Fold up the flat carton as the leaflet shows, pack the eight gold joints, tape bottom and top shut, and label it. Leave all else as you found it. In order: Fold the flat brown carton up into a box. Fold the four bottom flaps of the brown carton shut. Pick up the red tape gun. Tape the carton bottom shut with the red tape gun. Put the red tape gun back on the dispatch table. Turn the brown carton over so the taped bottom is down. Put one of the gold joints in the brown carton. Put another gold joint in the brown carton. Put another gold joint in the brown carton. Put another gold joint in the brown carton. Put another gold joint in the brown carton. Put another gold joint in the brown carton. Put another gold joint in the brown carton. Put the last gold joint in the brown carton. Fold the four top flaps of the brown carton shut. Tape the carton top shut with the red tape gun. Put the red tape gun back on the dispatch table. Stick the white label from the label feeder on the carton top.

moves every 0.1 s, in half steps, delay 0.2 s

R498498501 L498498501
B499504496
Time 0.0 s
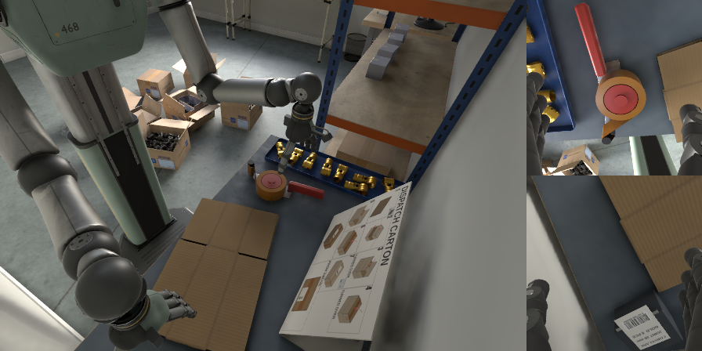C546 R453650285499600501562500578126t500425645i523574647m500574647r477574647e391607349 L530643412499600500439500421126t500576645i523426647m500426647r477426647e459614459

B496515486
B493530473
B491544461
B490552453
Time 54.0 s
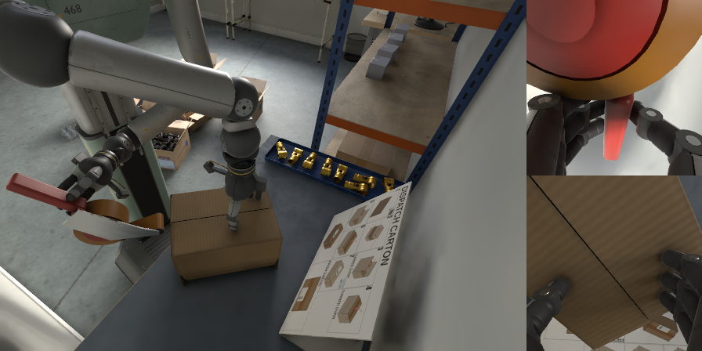C546 R492640357500600503532497595090t500446645i523553646m500553647r477553647e427537342 L405615338501476403575436517016t500520644i523488646m500487647r477486646e456605452

L536516507499500496500
L522510504t500472487i500523489m500518491r500513494
hold
Rt500500499
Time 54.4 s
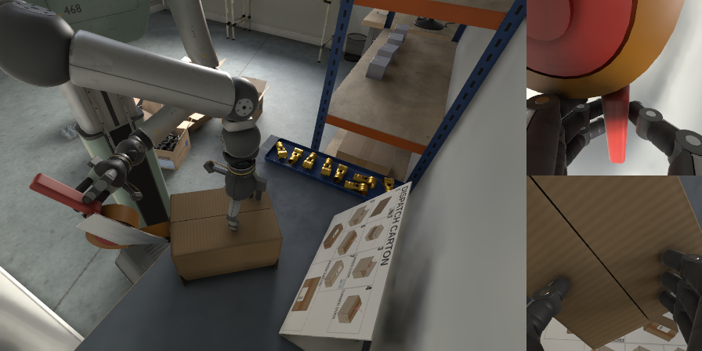C546 R492640357500600503532497595090t500446645i523553646m500553647r477553647e427537342 L410618340499476403574434516016t500520643i523485647m500487647r477488645e460605454

Rt500499500
L508498502t500473487i500525488m500519491r500512495
L514498503
L517500503
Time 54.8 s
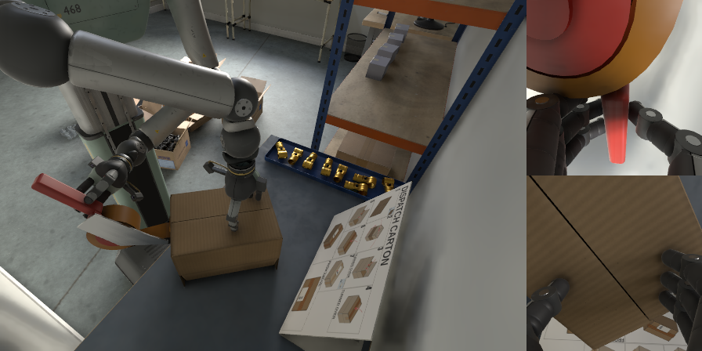C546 R492640357500600503532497595090t500446644i523553646m500553647r477553647e427537342 L410618340500475403574435516016t500520643i523485647m500487647r477488645e460605454

Rr500498500
hold
Li500527487r500511496
Rt500500501
Rm500499500 L484490506501498494500
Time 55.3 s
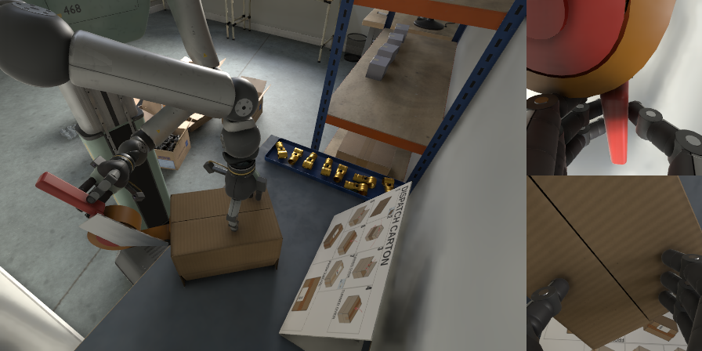C546 R492641357500600503532497595090t500445645i523553646m500553647r477553647e427537342 L411618340500475403575436516016t500520643i523484647m500487647r477488645e461605454

L442474510500498500500
L430468510499500503500
L458482506i500523488r500514494
L488494501501500497500
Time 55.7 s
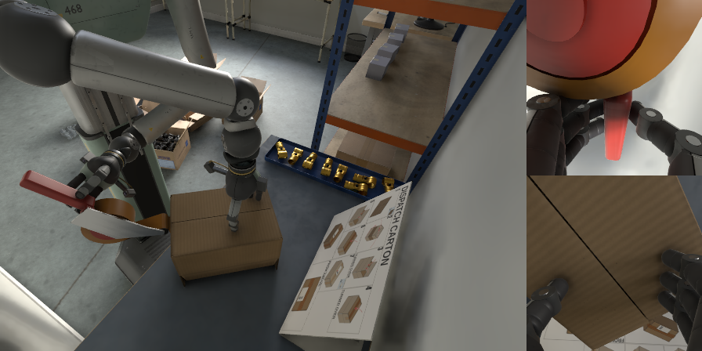C546 R492640357500600503532497595090t500445645i523553646m500553646r477552646e427537342 L401614342501475403576438517016t500520643i523487646m500487647r477487646e455607454

hold
hold
Rt500501500
Rr500500501
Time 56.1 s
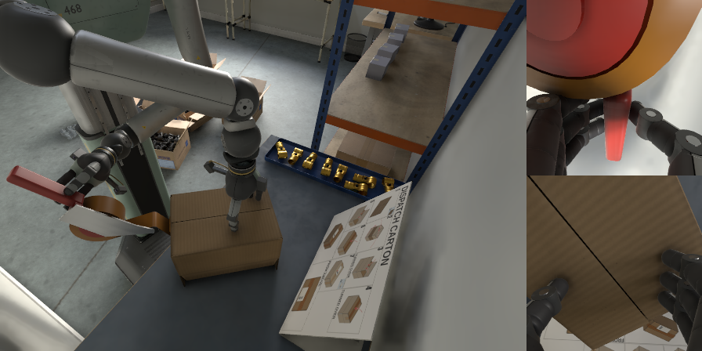C546 R492640357500600503532498595090t500445645i523553646m500553646r477552646e427537342 L401614342501475403576437517016t500520643i523487646m500487647r477487646e454607453

Rm500501500 L499498503
hold
R494512502 L499498503
Rt500501501
hold
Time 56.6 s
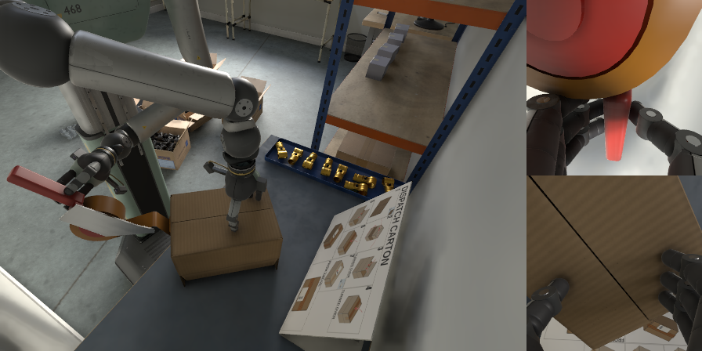C546 R492640357500600503532497595090t500445645i523553646m500553647r477553647e427537342 L401614342501475403576437517016t500520643i523487646m500487647r477487646e455607454

L503498501t500473488i500524488r500513495
L521504506499500496500e521492498
L540510510502500492500
L553518511502500492500
L551522512501500494500
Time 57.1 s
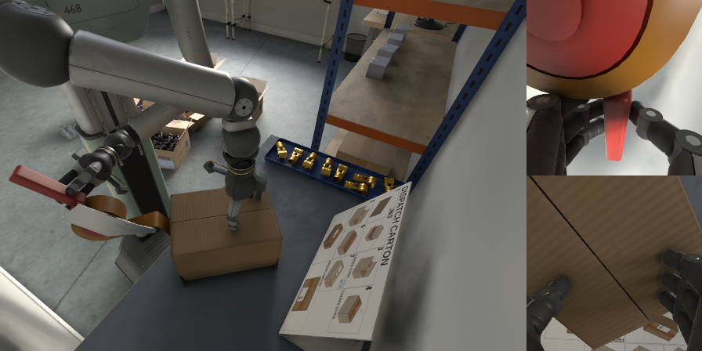C546 R492640357500600503532497595090t500446645i523553646m500553647r477553647e427536342 L404615343500475403574435517016t500520644i523487646m500487647r477487646e459605454

L533514507
L516504502i500528486r500510496
Rr500499500
hold
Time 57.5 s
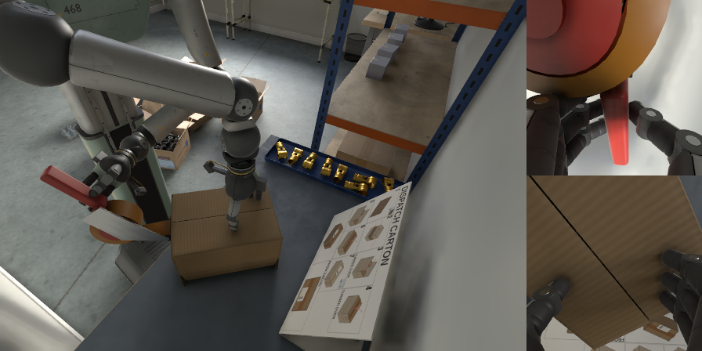C546 R492640357500600503532498595090t500446645i523553646m500553647r477554647e427536342 L411618344500476403574435516016t500520644i523484647m500487647r477489645e463605457

L508500502
Rr500498500 L514500503
L518500502
L517500503
Rm500499500 Lt500474488i500529485r500508497
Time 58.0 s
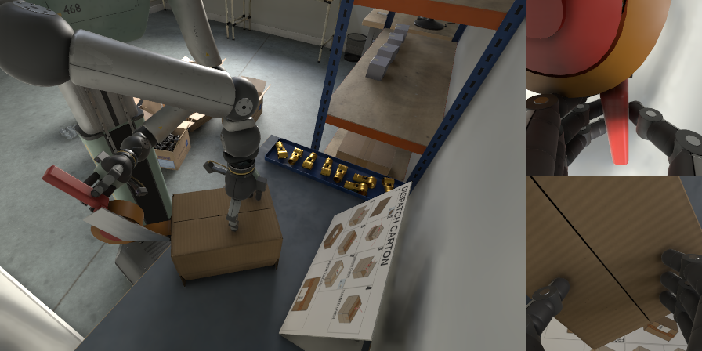C546 R492640357500600502532498595090t500446645i523553646m500554646r477554647e427536342 L412618345500476403575436516016t500520644i523484647m500487647r477489645e463605457

hold
Rt500500499
Rt500500499r500497500
Rt500499500 L513500501
Rt500500501 L516500502
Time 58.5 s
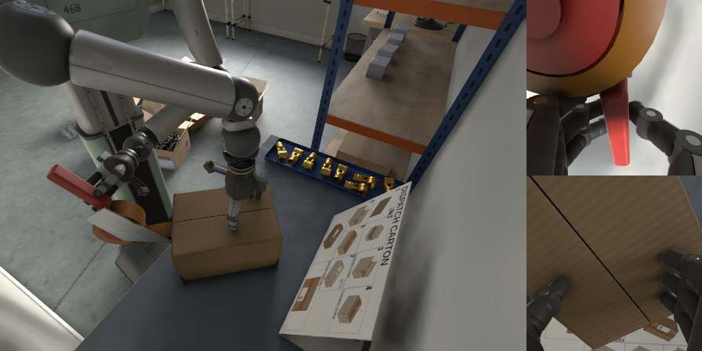C546 R492641357500600503532497595090t500445644i523553646m500554646r477554646e427537342 L413618345500476403575436516016t500520644i523484647m500487647r477489645e464605458

hold
L510498501
Rm500499501
Li500531484r500507498
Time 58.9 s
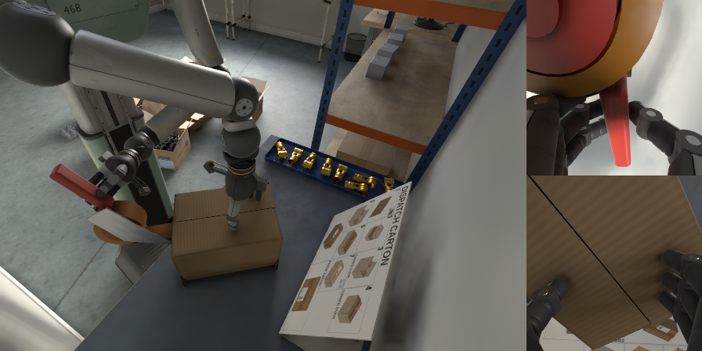C546 R492640357500600503532497595091t500445645i523553646m500553647r477552646e427537342 L414618345500476403576436516016t500520644i523483647m500487647r477490645e464605458

L508498502
Rm500498501r500499501 L512490507
L512480511
L513474508501498490500t500474489i500530485r500506498
Rm500498500 L515468504500498493500
Rr500501500 L516464502499498496500i500529485e527486494
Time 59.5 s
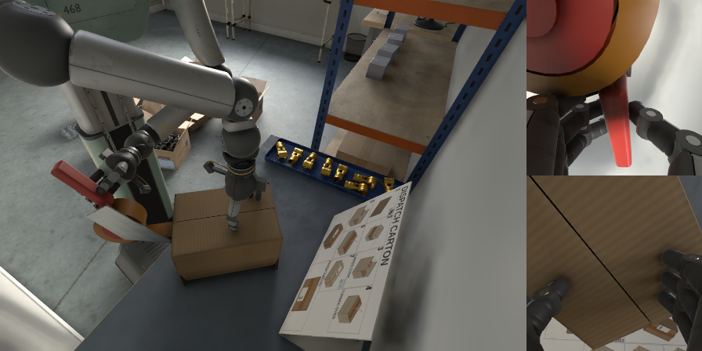C546 R492640357500600503532497595090t500445645i523553646m500553647r477552647e427536342 L415616346500476403576437516016t500520644i523483647m500487646r477490645e467604459

L516460502499498498500i500531484e527486494
L517452503499498506500i500532483e522488497
L518442502496498515500e519490499
Rr500502500 L521436503492498524500e513494501
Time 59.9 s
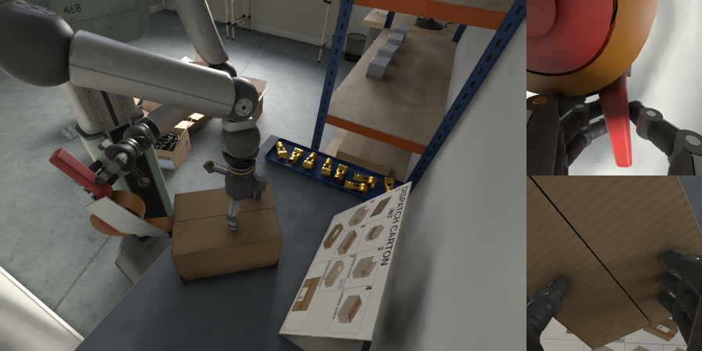C546 R492640357500600503532497595090t500445645i523553646m500553647r477552647e427536342 L417607347502475403580443517016t500520644i523483647m500487646r477490645e470602459

Rm500498500 L528436506492500534500e510498508
R496510501 L543450510492500539500t500473488i500526486r500509497e515496516
R496508501t500501501 L562464514492500542500e521496524
R496506501r500503500 L570480516490500540500e523496528
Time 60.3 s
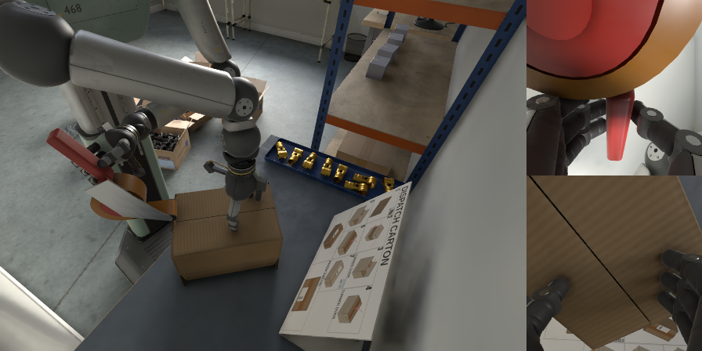C546 R492640357500600503532497595090t500445645i523553646m500553647r477552647e427536342 L424594348510471405592467520016t500521644i523487646m500488646r477488646e473601461

R496504501 L570492516489500538500e519496528
L557500513492500532500e514496524
Rm500501500r500503500 L543504510495500525500e510498519
Rt500499500 L529504507497500514500e508498512
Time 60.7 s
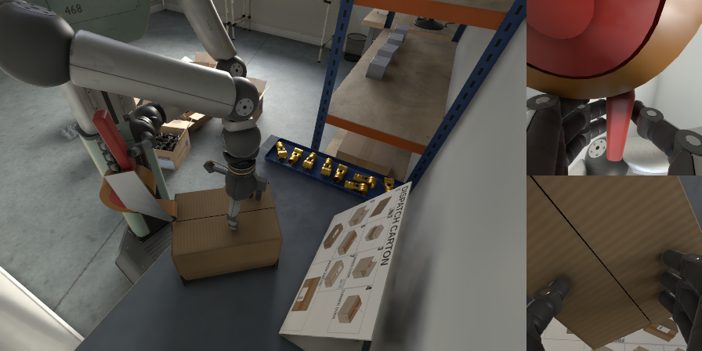C546 R492640357500600503532497595088t500446646i523553646m500552647r477552647e427536342 L438592351518468407597493521016t500521644i523488645m500488646r477488646e477601467

Rr500501500 L515502504e507496507
Rt500499499r500499500 L508498502e504498502
Rr500498500 L503498501500500500500e502498499
Rm500501500 Le501498497
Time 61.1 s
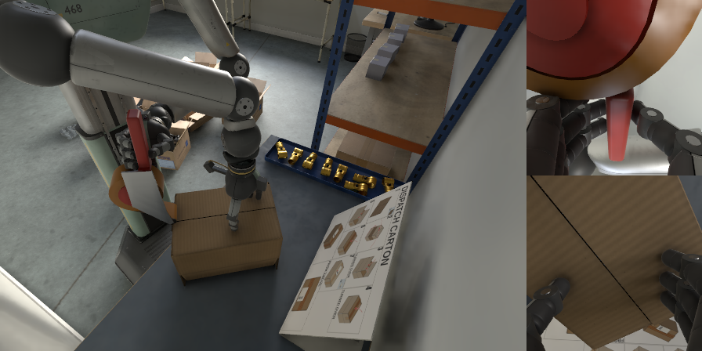C546 R492640357500600503532497595089t500446645i523553646m500552647r477555647e427536342 L444593353521468408598502521016t500521644i523487646m500488646r477489646e478600470

Rr500498500
Rr500498500 L494498499499500496500
L476498485501500487500
Rr500498500 L463500474504498481500
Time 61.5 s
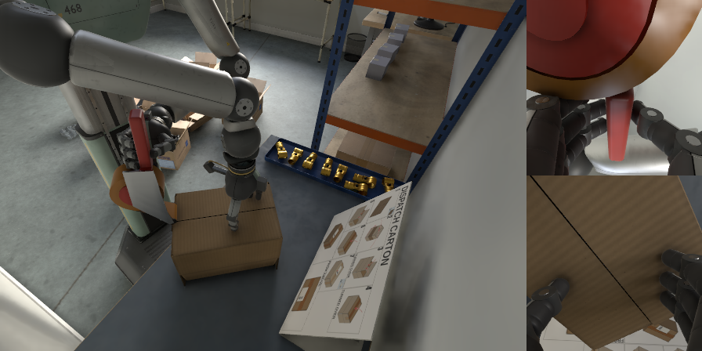C546 R492640357500600503532497595089t500446645i523553646m500552647r477554646e427536342 L443593353521468408598502521016t500521644i523487646m500488646r477489646e478600469

Rm500502500 L488502482501498494500
L523504499498500511500
L530504506498500511500t500472487m500517492r500510495
Rt500499501 L519502507499500506500
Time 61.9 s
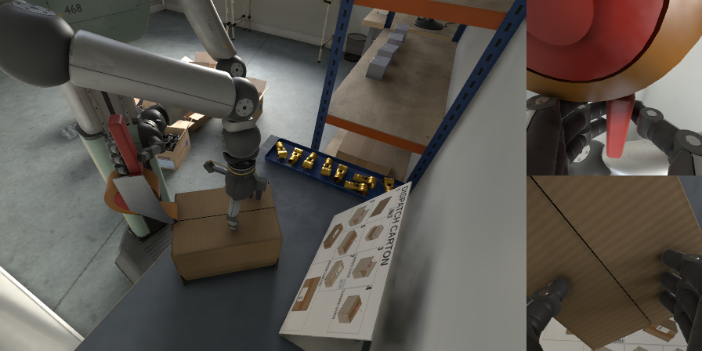C546 R492640357500600504532497595090t500446644i523553646m500553647r477553646e427536342 L441593349521468407598500522016t500521644i523488645m500488646r477488646e476601467

Rr500498501 L509504503
hold
Rr500499501
Rm500499500
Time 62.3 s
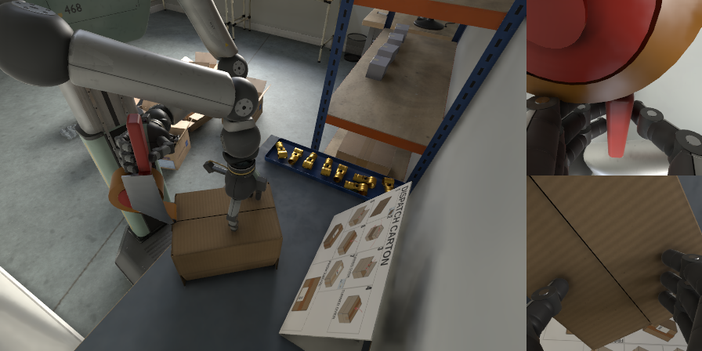C546 R492640357500600503532497595091t500445645i523553646m500554647r477552646e427536342 L444593350522468408598504522016t500521644i523487645m500488646r477489646e477601468

L500502500499500496500
L486492493501500490500e503494483
Rr500500501 L473482484502500484500e501494473
Rr500501500 L475482481500500486500e497496473
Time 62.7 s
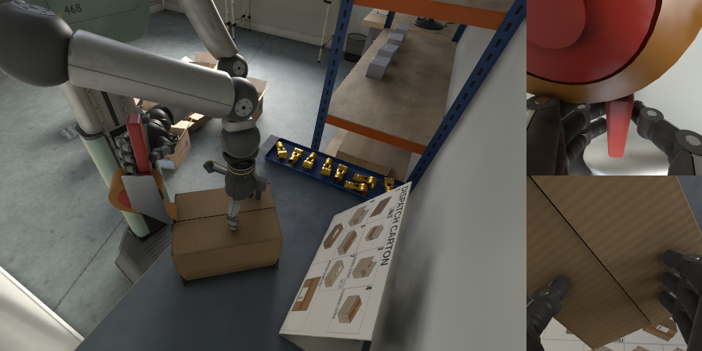C546 R492640357500600503532497595091t500445645i523553646m500553647r477552647e427536342 L443593350521469408598503522016t500521644i523487645m500488646r477489646e477600467

L485494484
R501502497504512499500 L507504493499502503500
R507498493508530497500 L527510504498502511500
R519496482513562494500 L527508508498500511500
